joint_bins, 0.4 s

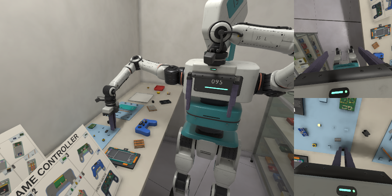R joints 72 116 -97 109 -90 66 -103, 205 -581 27, 0 0 -100, -99 -11 0, 12. L joints 125 9 -89 86 124 -98 80, 373 -15 348, 0 0 -100, 0 -100 0, 128. Torso joints 402. Base. Camera 936 4 611, -84 -39 -38, -41 91 -1

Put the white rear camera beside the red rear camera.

128 132 147 133 134 146 130 20 128 128 128 128 128 128 128 255 128 128 128 128
